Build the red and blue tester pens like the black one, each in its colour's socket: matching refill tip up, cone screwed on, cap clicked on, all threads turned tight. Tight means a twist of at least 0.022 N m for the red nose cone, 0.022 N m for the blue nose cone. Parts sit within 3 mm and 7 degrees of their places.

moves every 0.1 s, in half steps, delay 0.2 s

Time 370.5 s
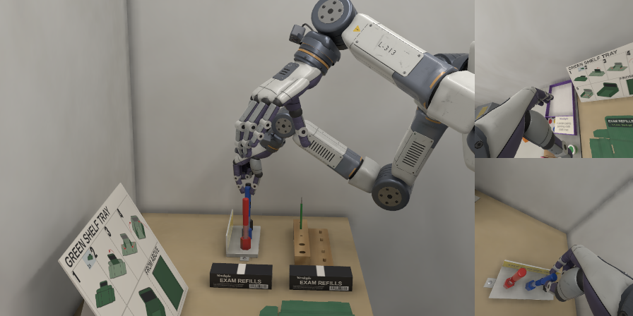C516 R507639668500600499409500541005t515532624i516559626m506544568r490542560l479541554e600630644 L516566508500600500592500540096t515512623i521394624m504394625r487393622l472396602e595549464

R501472502
R500482500
R498498501
R499516498
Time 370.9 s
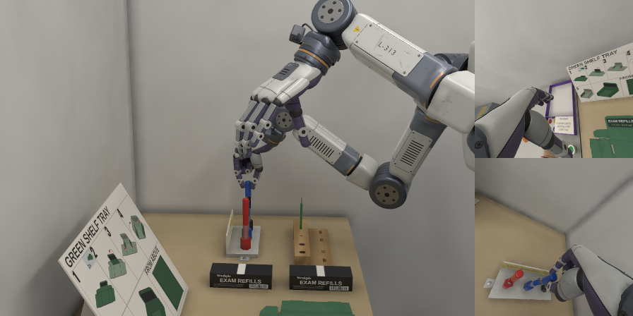C516 R507635668500600500409500541005t515532624i516559626m506544568r490542560l479541554e599629645 L516566508500600500592500540096t515512623i521394624m504394625r487393622l472396602e595549464

R500528500
R500530500
R500526500
R500518500
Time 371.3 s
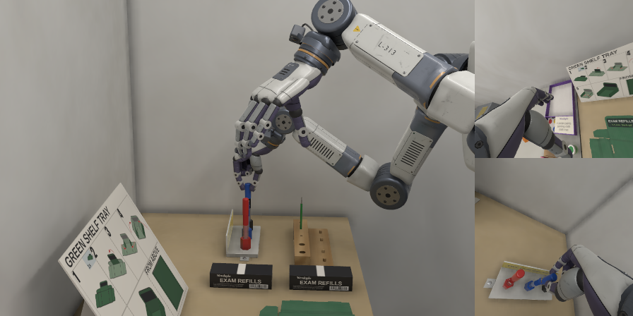C516 R507638668500600499409500541005t515532624i516559626m506544568r490542560l479541554e599629645 L516566508500600500592500540096t515512623i521394624m504394625r487393622l472396602e595549464

R500516500
hold
hold
hold
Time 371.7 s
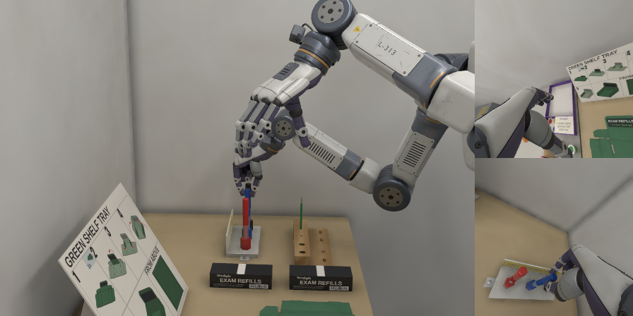C516 R507641668500600499409500541005t515532624i516559626m506544568r490541560l479541554e601630644 L516566508500600500592500540096t515512623i521394624m504394625r487393622l472396602e595549464

Rt501503500i500496499
Rt500501500i500499500
Rt500499500i500501500
Rt500497500i500503500
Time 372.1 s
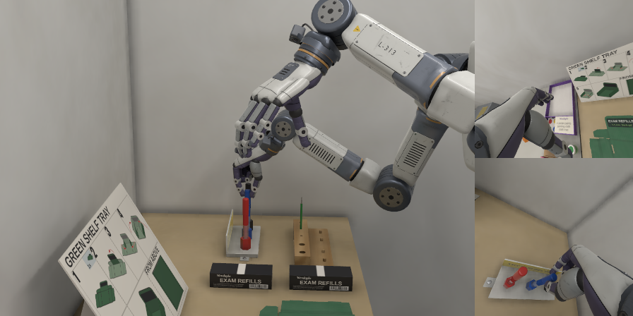C516 R507641668500600499409500541006t516531625i516559626m506544568r490542560l479541554e601630644 L516566508500600500592500540096t515512623i521394624m504394625r487393622l472396602e595549464

Rt500495500i500505500
Rt500493500i499509500m500500502r500500502l500500502
Rt500497500m500499504l500500503
Ri500504500r500500502
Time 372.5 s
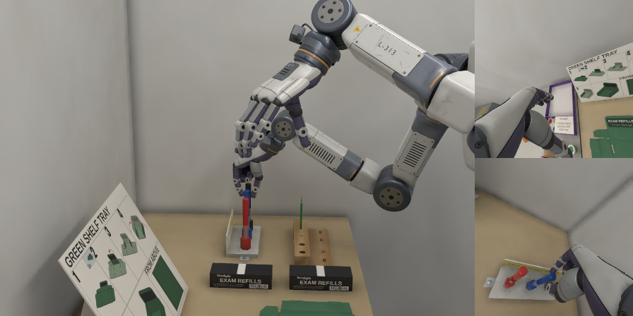C516 R507641668500600499409500541012t515527625i516563626m506544568r490541560l479541554e601630644 L516566508500600500592500540096t515512623i521394624m504394625r487393622l472396602e595549464

Rm500499503r500500502
Rm500500502r500500502l500500502
Rm500500502r500500502
Rl500499501
Rr500499501
Rr500499501l500499501
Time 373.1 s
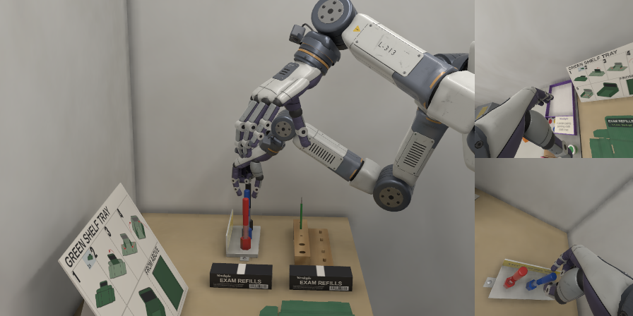C516 R507641668500600499409500541016t515525625i516569626m506543574r490541564l478540558e601630644 L516566508500600500592500540096t515512623i521394624m504394625r487393622l472396602e595549464

hold
Rr500500501
R500496500r500500501
R500490500l501500500
R500478500
R500466500
R500462500
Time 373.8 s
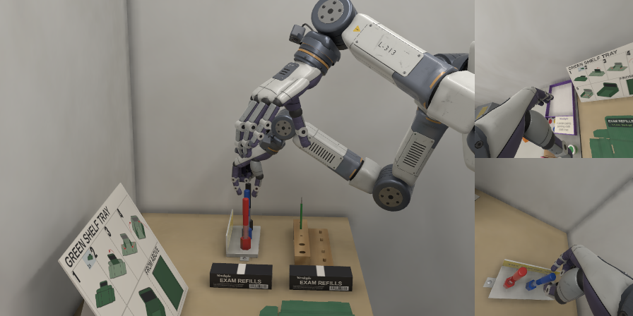C516 R507640668500600500409500541016t515525625i516569626m506543574r490540566l479539559e601630644 L516566508500600500592500540096t515512623i521394624m504394625r487393622l472396602e595549464

R500468500
R500480500
hold
hold
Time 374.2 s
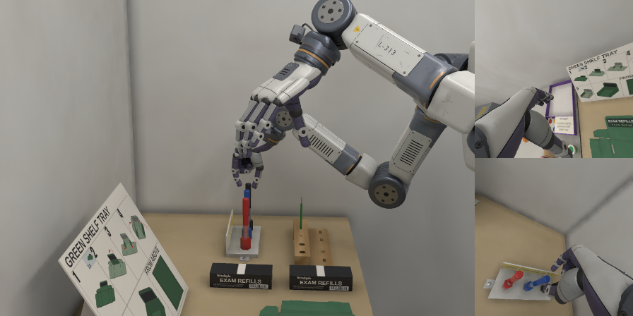C516 R507634668500600500409500541016t515525625i516569626m506543574r490540566l479539559e598629645 L516566508500600500592500540096t515512623i521394624m504394625r487393622l472396602e595549464

hold
Ri499500500
Rt515507500i499506500m500500506r500499501
Rt539525492i501535496m498511532r499500517l500499506
Rt549544477i506556485m496553551r496527548l496506528
Rt534556461i510558476m496597528r493579545l487541544
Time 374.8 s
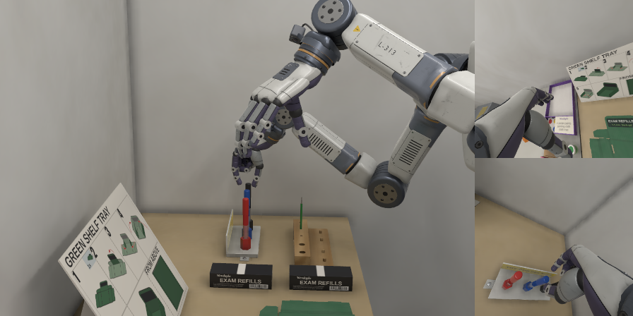C516 R507633668500600499409500541015t519526625i515571626m506543575r490540566l479539559e598628646 L516566508500600500592500540096t515512623i521394624m504394625r487393622l472396602e595549464

Rt501556456i509536478m500595493r493597513l476573524
Rt490536471i506515488m502556476r496574483l484573496
Rt493515487i503506494m502512491r500523488l496542483
Rt498500501i498493508m501492506r501503497l502509493
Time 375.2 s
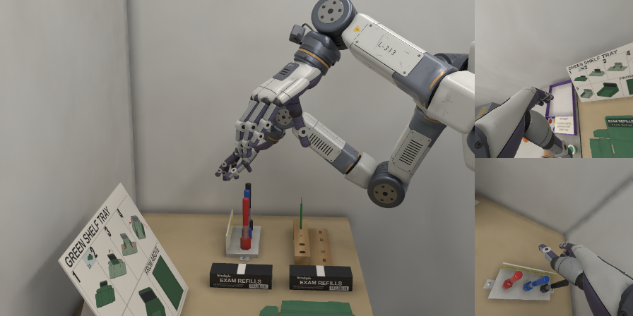C516 R507633668500600499409500541033t569586588i524635605m502633618r483612619l462578606e598628646 L516566508500600500592500540096t515512623i521394624m504394625r487393622l472396602e595549464

Rt497485511i491462524m499454520r501474514l502495504
Rt488472514i491430527m500412500r503432510l506465515
Rt476461507i496423513m502414467r506410476l514431497
Rt469459495i499453500m503447454r506435450l516433468
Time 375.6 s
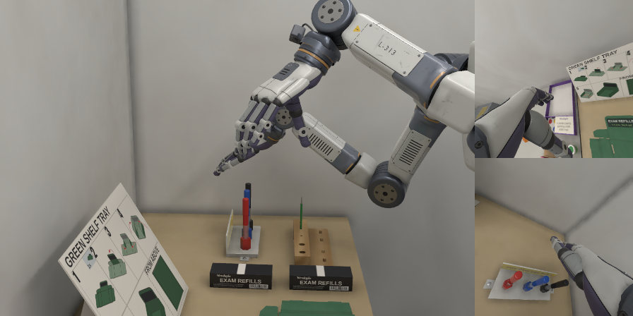C516 R507633668500600500409500541018t559597581i522627613m504632618r483631609l460616592e598628646 L516566508500600500592500540096t515512623i521394624m504394625r487393622l472396602e595549464

Rt477471492r503474457l507459459
Rt486483494i500493498r501496482l506491472
Ri500498499m500499494r500499493
Rm500500495r500500496l501501496
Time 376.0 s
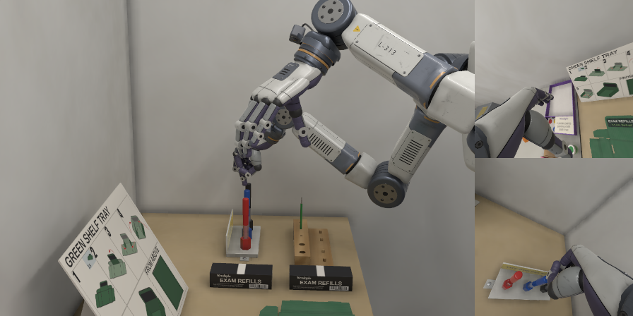C516 R507633668500600500409500541000t530551584i517551625m506544581r490541573l475539571e598628646 L516566508500600500592500540096t515512623i521394624m504394625r487393622l472396602e595549464

R502500499503500503500t499499499
R502500499506500511500t499500499
R506500498510500522500i500502501
R506500500513500529500i500502501
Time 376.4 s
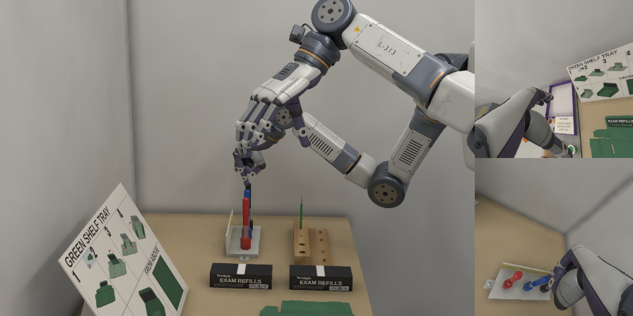C516 R507633668499600500409499541000t522544581i517547624m506544575r490540566l478539560e598628646 L516566508500600500592500540096t515512623i521394624m504394625r487393622l472396602e595549464

R508510499511500526500
R504520501508500516500
R502524499
R498522501
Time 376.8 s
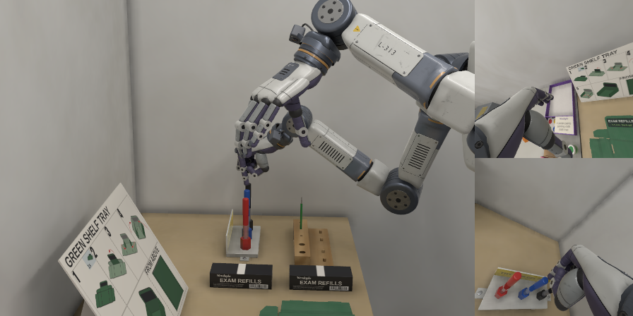C516 R507634668484598507410483540000t521544580i517548625m506544575r490540566l478539560e607632642 L516566508500600500592500540096t515512623i521394624m504394625r487393622l472396602e595549464

R498516501
R500514500
R502520499
R502524499
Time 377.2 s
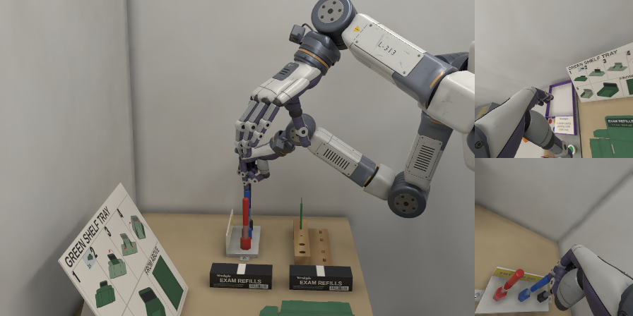C516 R507637669481598509411479540000t521544580i517548625m506544575r490540566l478539560e610633640 L516566508500600500592500540096t515512623i521394624m504394625r487393622l472396602e595549464

R500530500
R500534500i500499499
R501540502i500498499
R501544502i500497499
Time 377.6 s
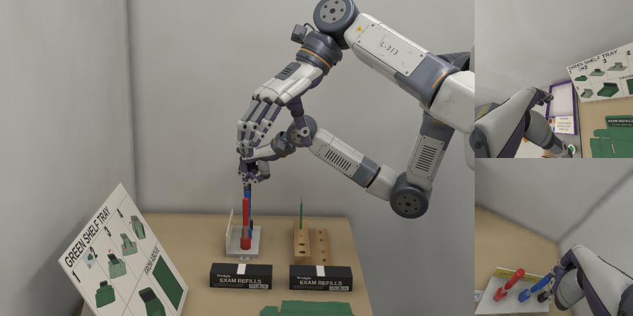C516 R507637668479597509411477540000t521544580i517549625m506544575r490540566l478539560e610633640 L517566507500600500592500540096t515512623i521394624m504394625r487393622l472396602e595549464

R501548502i500495499
R501548502i501493498
R501548502i501493498
Ri501494498
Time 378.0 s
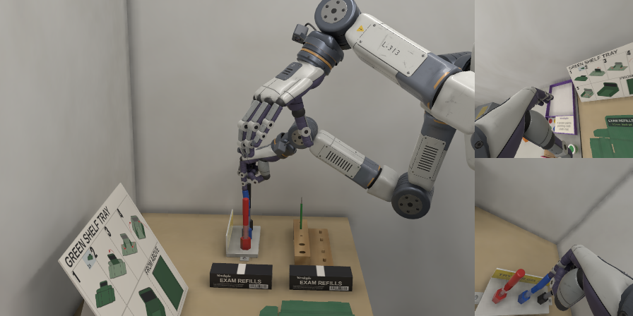C516 R507638668477597510412475540000t521544580i516553626m506544575r490540566l478539560e611634639 L517566507500600500592500540096t515512623i521394624m504394625r487393622l472396602e595549464

Ri501494498
Ri501492497
hold
Ri501493498
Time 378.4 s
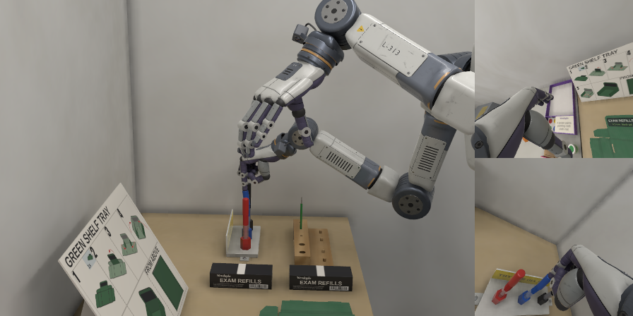C516 R507638668477597510412475540000t521544580i517552626m506544575r490540566l478539560e611634639 L517566507500600500592500540096t515512623i521394624m504394625r487393622l472396602e595549464

Ri501492498
hold
Ri501490497
R501544502i501493498
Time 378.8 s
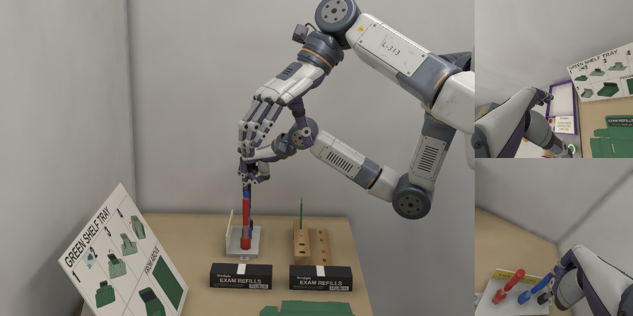C516 R507638668477597510412475540000t521544580i517550625m506544575r490540566l478539560e611634639 L517566507500600500592500540096t515512623i521394624m504394625r487393622l472396602e595549464

R503538501i501493497
R503524501i501492497
R501510502i501493497
R499496503i501493497
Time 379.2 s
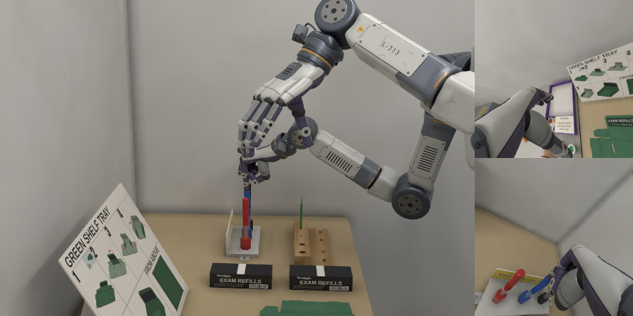C516 R507638668478597510412476540000t521544580i517546624m506544575r490540566l478539560e611634639 L517566507500600500592500540096t515512623i521394624m504394625r487393622l472396602e595549464

R499482503i500497499
R500474500i500499500
R502474499i499504501
Ri499504502
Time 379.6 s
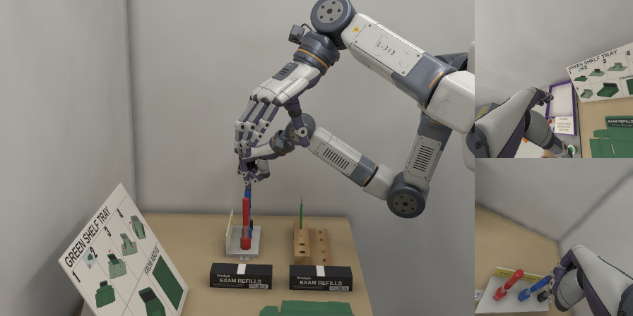C516 R507636669481598508411479540000t521543581i518543623m506544575r490540566l478539560e609633640 L516566508500600500592500540096t515512623i521394624m504394625r487393622l472396602e595549464

R500496500i499504502
Ri500502501
Ri500501500
Ri500501500
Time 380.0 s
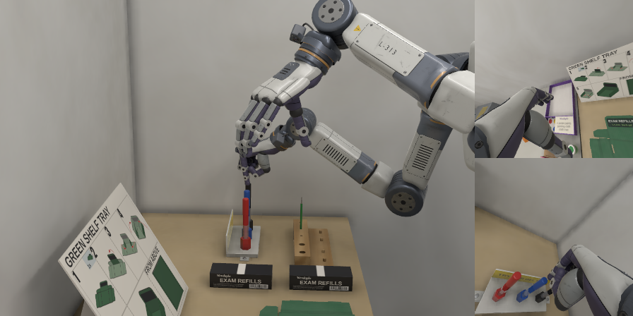C516 R507633668481598508411479540000t521544580i517547624m506544575r490540566l478539560e608632641 L516566508500600500592500540096t515512623i521394624m504394625r487393622l472396602e595549464

Rt500500502i499503501
Rt499500514i498516504
Rt497485536i497531504
Rt495457541i499547500
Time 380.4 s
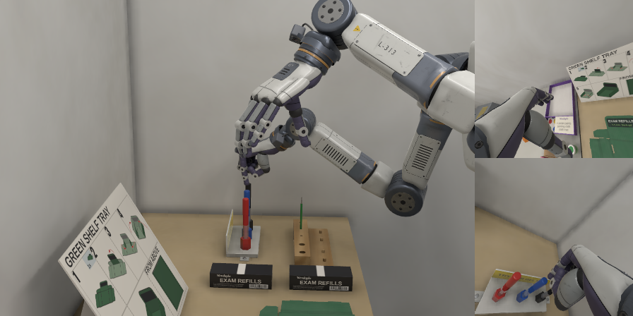C516 R507633668481598508411480540000t521544582i517550625m506544575r490540566l478539560e608632641 L516566508500600500592500540096t515512623i521394624m504394625r487393622l472396602e595549464

Rt496447526l501500500
Rt497460507i500528495
Rt499482498i500514496
Rt499493498
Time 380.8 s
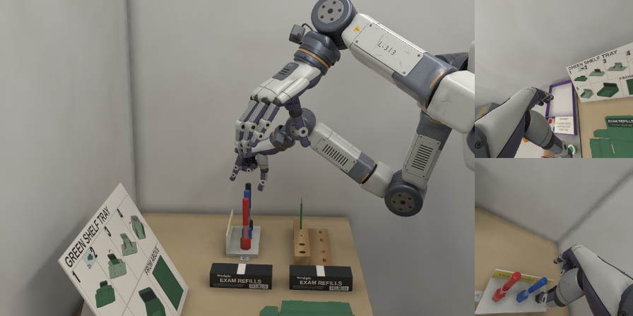C516 R507633669481598508411480540055t516499625i515595627m506544575r490540566l478539560e608632641 L516566508500600500592500540096t515512623i521394624m504394625r487393622l472396602e595549464

Rt500497499
hold
Rt500504501i500498501
R500502500499500498500t500507502i500497501
R498504501495500493500t500505501i500499500
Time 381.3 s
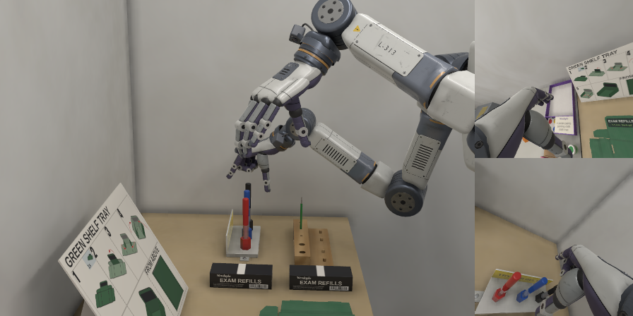C516 R507633669481598508411480540071t515488623i515603625m506544575r490540566l479539560e608632641 L516566508500600500592500540096t515512623i521394624m504394625r487393622l472396602e595549464

R496508499491500482500t500513500i500489500
R494516500488500472500t500512500
R494524500488500472500t500510500i500492499
R496534499491500480500t500512500i500491500
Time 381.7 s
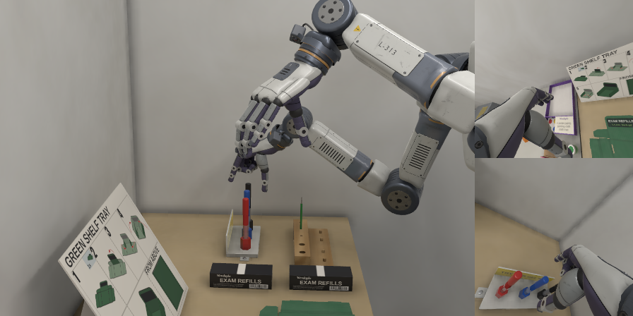C516 R507635668488599505410487541054t515500625i515593626m506544575r490540566l479539560e606632642 L516566508500600500592500540096t515512623i521394624m504394625r487393622l472396602e595549464

R497534499t500512500i500488500
R500528500499500496500t500511500i500488500
R502516499t500509500i500489500
Rt500509500i500489500
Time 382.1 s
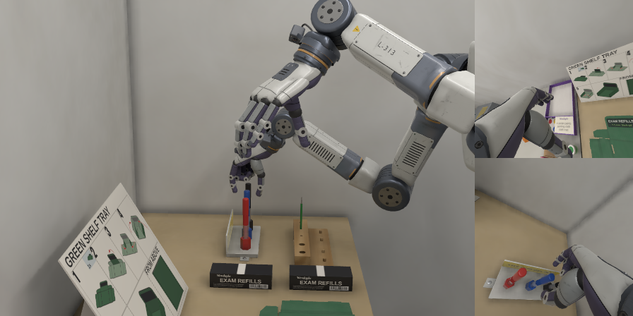C516 R507640668500600500409500541033t515514625i515580626m506544575r490540566l479539560e601630644 L516566508500600500592500540096t515512623i521394624m504394625r487393622l472396602e595549464

R500502500t500508500i500494500
Rt500503500i500496500
Rt500504500i500494500
Rt500505500
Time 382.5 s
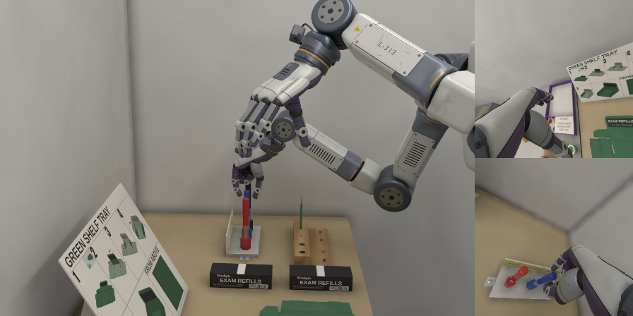C516 R507642668500600500409500541017t515524625i515570626m506543575r490540566l479539560e601630644 L516566508500600500592500540096t515512623i521394624m504394625r487393622l472396602e595549464

Rt500505500i500494500
Rt500506500i500494500
Rt500505500i501494500
Rt500505500i501493500
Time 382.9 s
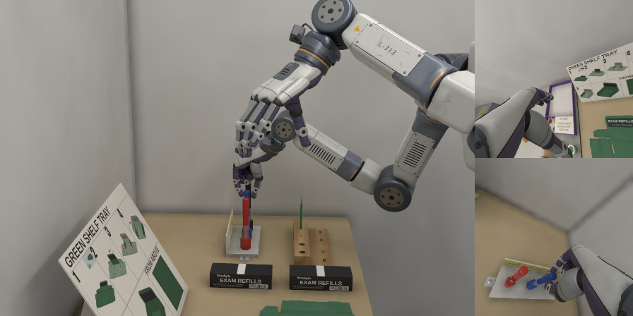C516 R507642668500600500409500541009t515529625i515563626m506543575r490540566l479539560e601630644 L516566508500600500592500540096t515512623i521394624m504394625r487393622l472396602e595549464

Rt500502499i500496499
Rt501507497i501493497m500500499r500500499l500500499
Rt501512496i502489496m500500497r500500497l501500497
Rt501513496i502489496
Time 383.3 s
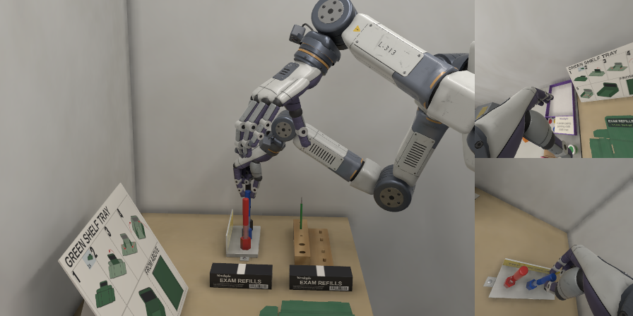C516 R507642668500600500409500541006t515531625i516559626m506544574r490540566l479539560e601630644 L516566508500600500592500540096t515512623i521394624m504394625r487393622l472396602e595549464

Rm500500497r500500497l501501497
Rm500500497r500500497l501500497
Rm500500497r500500497l500500498
Rm500500497r500500497l500500498
hold
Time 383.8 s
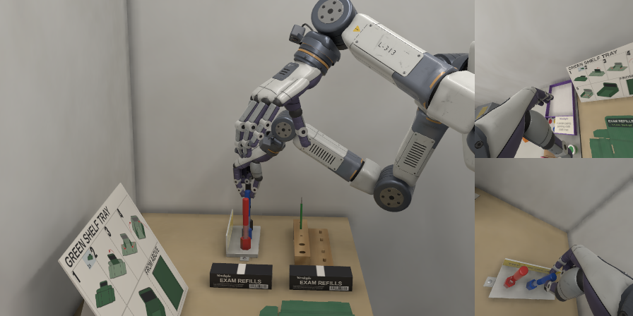C516 R507642668500600500409500541004t515532624i516559626m506544570r490540562l479539556e601630644 L516566508500600500592500540096t515512623i521394624m504394625r487393622l472396602e595549464

Rt501511497m500500497r500501497l500501498
R500496500t501510498i501491497m500500497l500501498
R500492500t501509498m500500497r500501498l500501498
R500486500i501492498m500500497r500501498
R500486500t501509498m500501498l500501499
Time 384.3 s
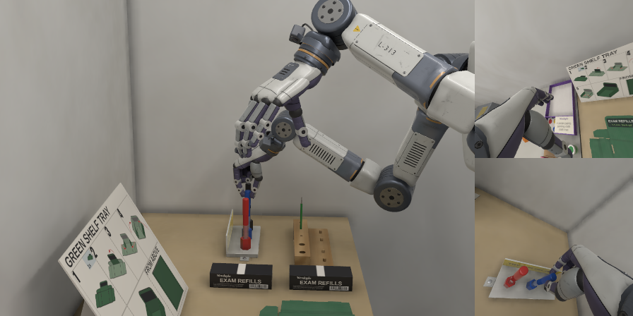C516 R507642668500600500409500541004t515532624i516559626m506544566r490541558l478540553e601630644 L516566508500600500592500540096t515512623i521394624m504394625r487393622l472396602e595549464

R500490500t501508498r500502499
Ri501492497
hold
hold
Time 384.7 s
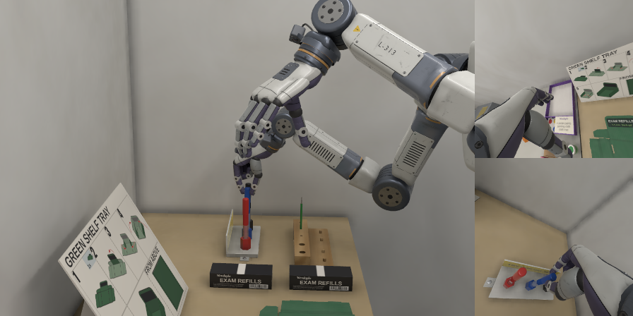C516 R507639668500600500409500541005t515532625i516559626m506545563r490542556l478541551e600630644 L516566508500600500592500540096t515512623i521394624m504394625r487393622l472396602e595549464

hold
Rm500500501r499500501
Ri501493498
Rl501500501
hold
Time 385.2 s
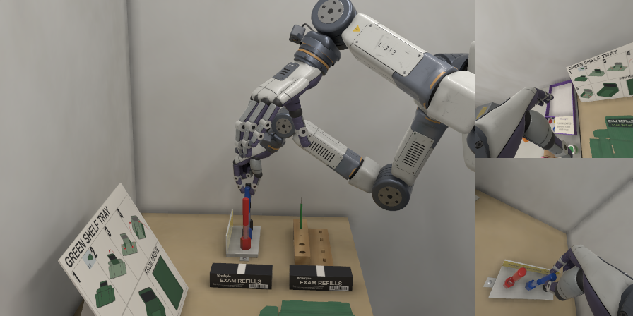C516 R507639668500600500409500541005t516532625i516559625m506545564r490543557l478541551e600630644 L516566508500600500592500540096t515512623i521394624m504394625r487393622l472396602e595549464

hold
R500504500
R500508500
R500514500
R500514500
hold
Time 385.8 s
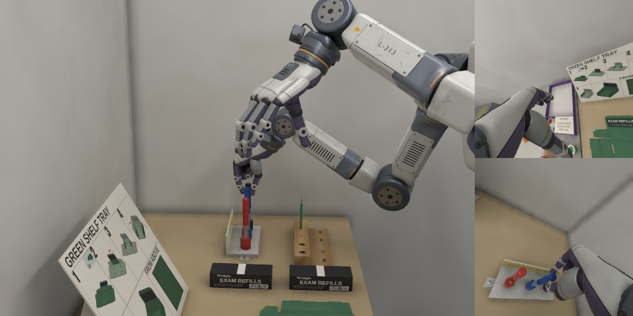C516 R507640668500600500409500541005t516532625i516559626m506545564r489543557l479541552e600630644 L516566508500600500592500540096t515512623i521394624m504394625r487393622l472396602e595549464

hold
hold
Rt500506498i501494498
Rt500502500i500498500
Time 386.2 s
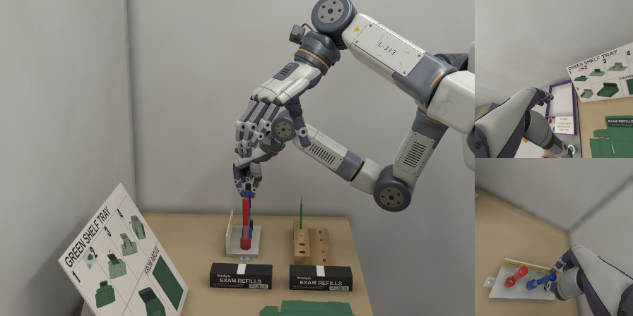C516 R507642668500600500409500541005t516532625i516559626m506545564r489543557l479541552e601630644 L516566508500600500592500540096t515512623i521394624m504394625r487393622l472396602e595549464

R500500500t500499500i500501500
Rt500497500i500503500
Rt500495500i499505500
Rt500493500i499508500m500500502r500500502l500499502
Rt500496500m500497505r501497504l501497503
Ri500503500m500499504r500499503l501498505
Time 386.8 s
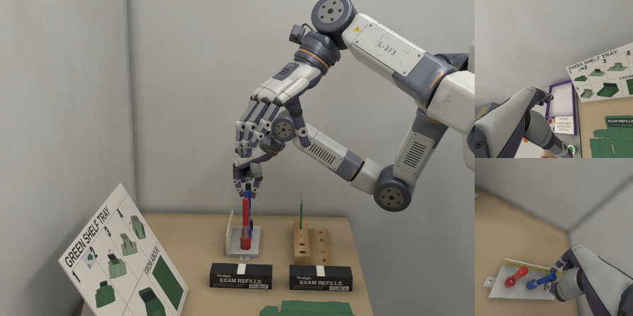C516 R507642668500600500409500541010t515529625i515563626m506545564r489543557l479541552e601630644 L516566508500600500592500540096t515512623i521394624m504394625r487393622l472396602e595549464

Rr500500502l500499504
Rm500500502r500500502
Rm500500502r500500502l500500502
Rm500500502r500500502
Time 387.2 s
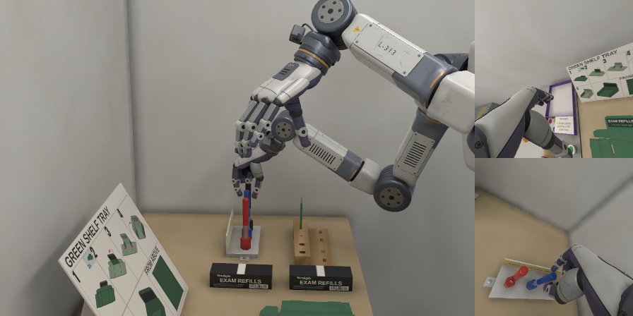C516 R507642668500600500409500541016t515525625i515569626m507544568r490541561l479539557e601630644 L516566508500600500592500540096t515512623i521394624m504394625r487393622l472396602e595549464

Rm500500502r500500502l501500502
Rm500500502r500500502
Rm500500502
Rm500500502r500499501
R500496500m500500502r500499501
R500488500
R500472500
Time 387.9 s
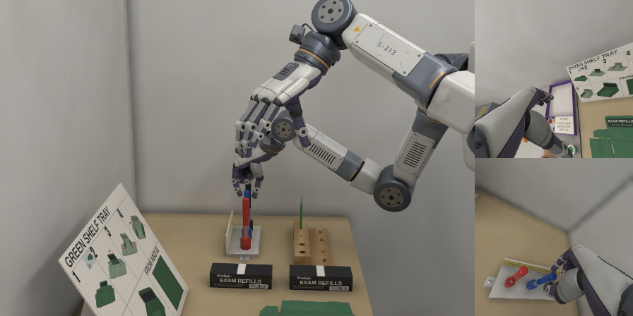C516 R507642668500600500409500541016t515525625i515569626m507543573r490541565l479539560e601630644 L516566508500600500592500540096t515512623i521394624m504394625r487393622l472396602e595549464

R500454500
R515440499500492500500t500494500i500505500
R539434497500480500500
R566436495500468500500t500491500i500509500
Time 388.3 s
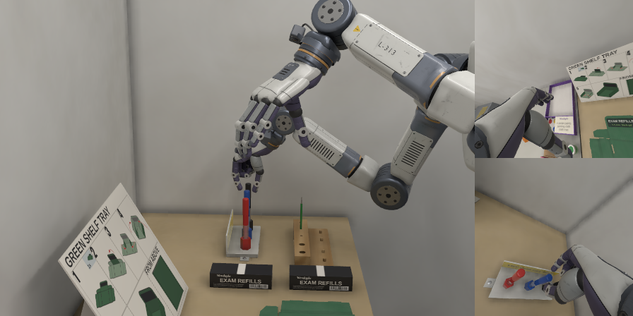C516 R507636668500600500409500541016t515525625i515569626m507543574r490540566l479539560e600629645 L516566508500600500592500540096t515512623i521394624m504394625r487393622l472396602e595549464

R587444494500458500500t500490500i500510500
R590452496500458500500
R581462494499462498500t500490499i500509499
R558474496499470498500i500507499
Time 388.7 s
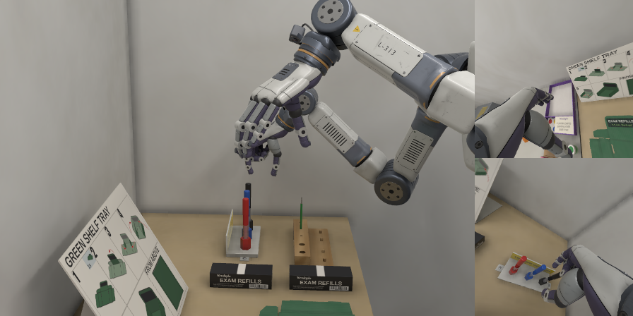C516 R519624667499600500402499521033t515514625i515580626m507543574r490540566l479539560e604628650 L516566508500600500592500540096t515512623i521394624m504394625r487393622l472396602e595549464

R539484497499480498500t500494500i500506500
R521492499499488498500i500503500
R510496499
hold
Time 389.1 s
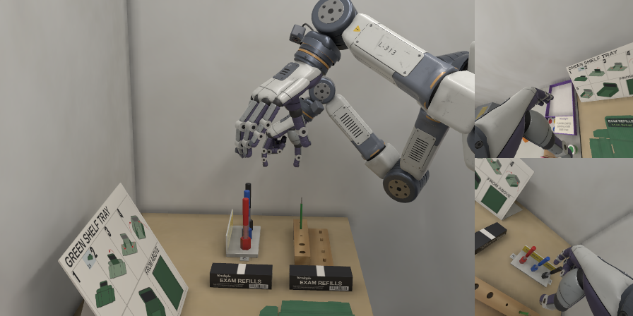C516 R530619666500600500400500503046t515505624i515589626m507543574r490540566l479539560e611627653 L516566508500600500592500540096t515512623i521394624m504394625r487393622l472396602e595549464

hold
hold
hold
hold
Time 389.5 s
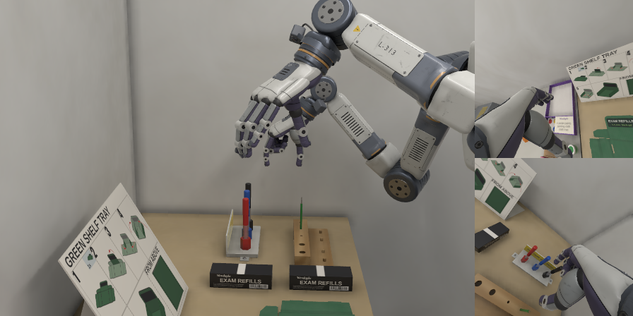C516 R531619666500600500400500502047t515504625i515589625m507543574r490540566l479539560e611627654 L516566508500600500592500540096t515512623i521394624m504394625r487393622l472396602e595549464

hold
hold
hold
hold
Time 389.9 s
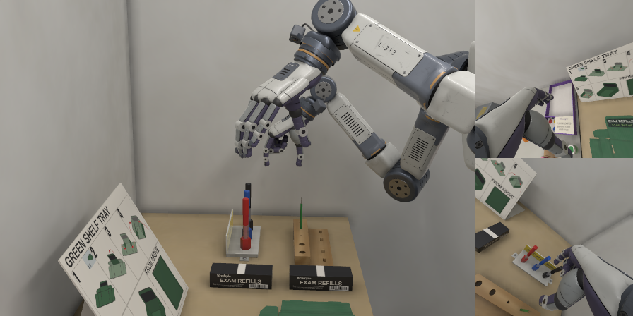C516 R531619666500600500400500502047t515504625i515589625m507543574r490540566l479539560e611627654 L516566508500600500592500540096t515512623i521394624m504394625r487393622l472396602e595549464

done
